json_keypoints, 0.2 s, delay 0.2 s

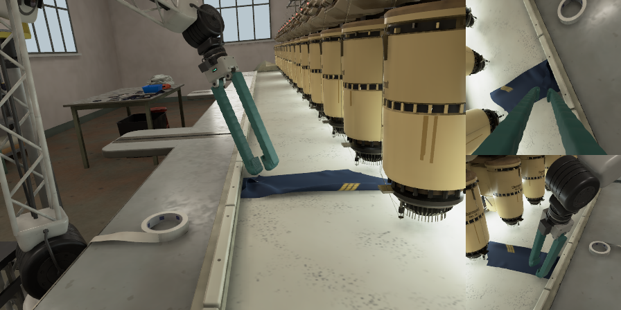R 562 240 46, 35 -20 -92, -79 46 -40, 27. Camera 574 -648 352, -10 95 -30, 99 8 -8
{"arm": {"points": [520.5, 263.3, 156.5, 580.8, 228.8, 55.8, 543.2, 250.5, 37.0]}}

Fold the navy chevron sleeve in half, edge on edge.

{"arm": {"points": [525.3, 260.9, 159.1, 594.8, 220.9, 63.3, 539.4, 253.0, 35.2]}}
